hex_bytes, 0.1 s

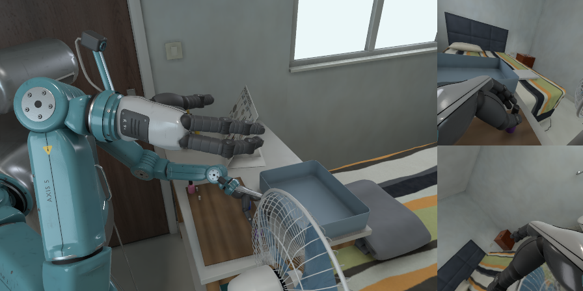R 4 164 365, 84 18 51, 51 6 -86, 96, tips 15 -12 123, 21 106 124, 4 106 125. L 98 732 743, 16 61 -78, -98 0 -20, 22, tips 15 -28 125, 24 -64 126, 6 -64 126. Base. Camera 805, -3 50 87, 100 5 0

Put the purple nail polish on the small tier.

8008008008008008000008008008008008008008008008007FB7FF806800800800E1D8017ED80380081F801800820801800800800
